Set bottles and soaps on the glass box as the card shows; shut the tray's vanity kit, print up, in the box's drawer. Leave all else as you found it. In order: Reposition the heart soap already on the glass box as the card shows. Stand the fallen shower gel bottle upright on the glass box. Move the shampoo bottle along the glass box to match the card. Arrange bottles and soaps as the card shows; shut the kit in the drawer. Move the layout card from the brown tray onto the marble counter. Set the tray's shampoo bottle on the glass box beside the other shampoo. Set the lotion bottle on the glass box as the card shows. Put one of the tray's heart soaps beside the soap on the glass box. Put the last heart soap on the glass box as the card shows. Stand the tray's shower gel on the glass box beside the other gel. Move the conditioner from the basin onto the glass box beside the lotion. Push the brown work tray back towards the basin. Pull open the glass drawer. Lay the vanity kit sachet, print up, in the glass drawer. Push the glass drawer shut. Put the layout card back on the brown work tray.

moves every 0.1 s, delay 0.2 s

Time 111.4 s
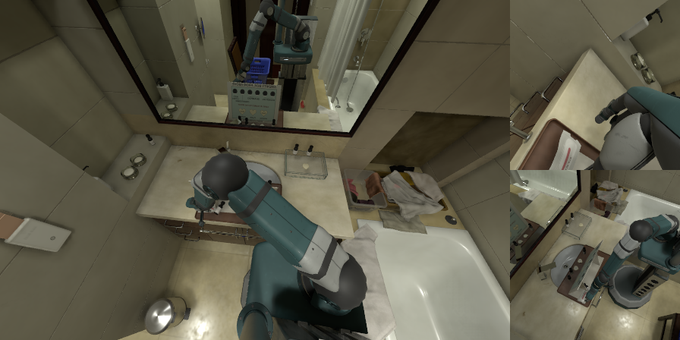C555 R429709334512598517405506531056t515498625i515596626m506543575e484576297 E508555

hold
hold
hold
hold
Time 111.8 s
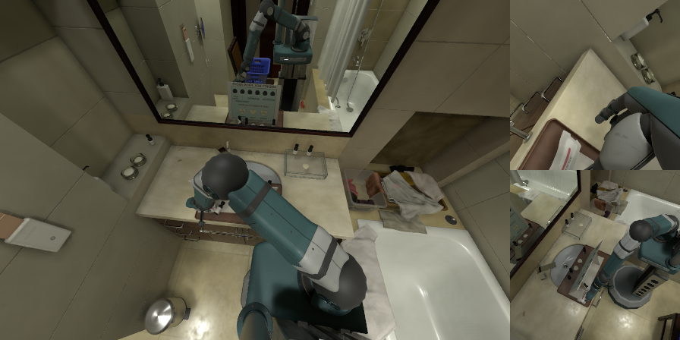C555 R429709334512598517405506531056t515498625i515596626m506543575e484576297 E508555

hold
hold
hold
hold
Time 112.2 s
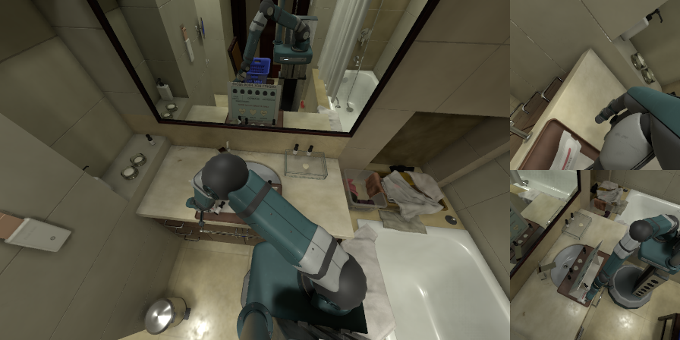C555 R429709334512598517405506531056t515498625i515596626m506543575e484576297 E508555

hold
hold
hold
hold
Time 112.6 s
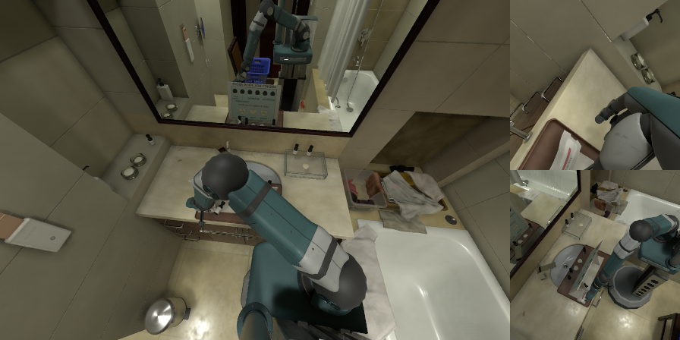C555 R429709334512598517405506531056t515498625i515596626m506543575e484576297 E508555

hold
hold
hold
hold
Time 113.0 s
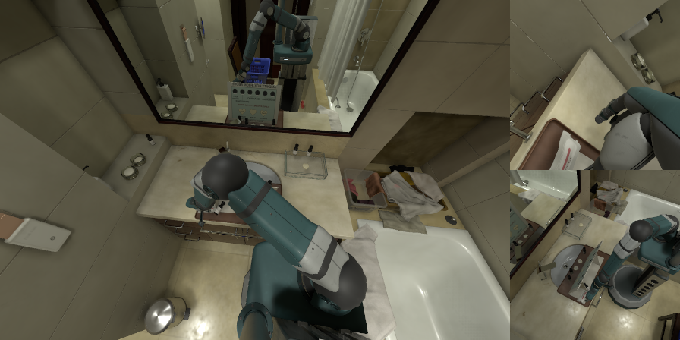C555 R429709334512598517405506531056t515498625i515596626m506543575e484576297 E508555

hold
hold
hold
hold
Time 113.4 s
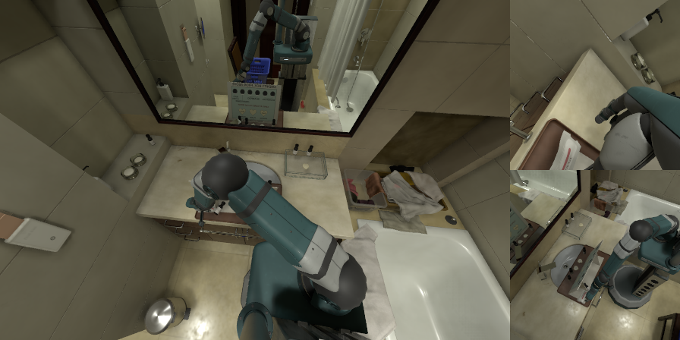C555 R429709334512598517405506531056t515498625i515596626m506543575e484576297 E508555

hold
hold
hold
hold
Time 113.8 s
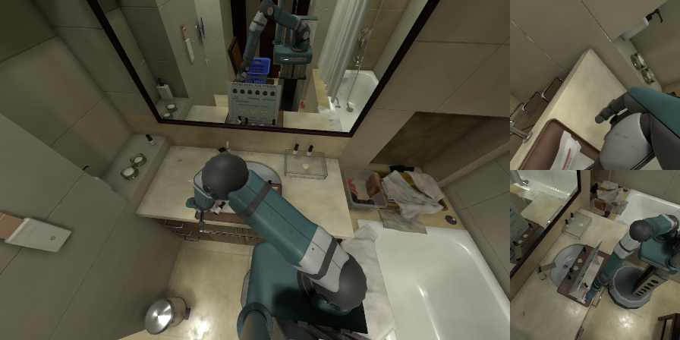C555 R429709334512598517405506531056t515498625i515596626m506543575e484576297 E508555

hold
hold
hold
hold
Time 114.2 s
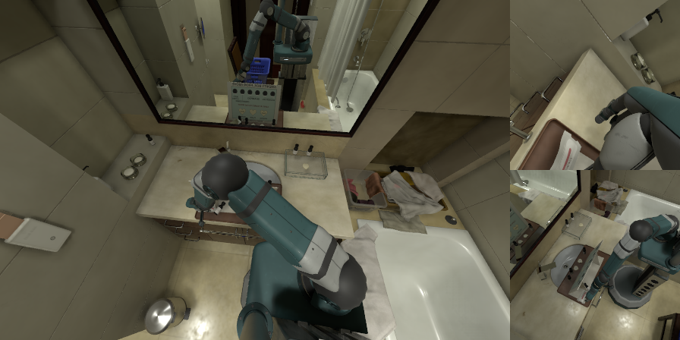C555 R429709334512598517405506531056t515498625i515596626m506543575e484576297 E508555

hold
hold
hold
hold
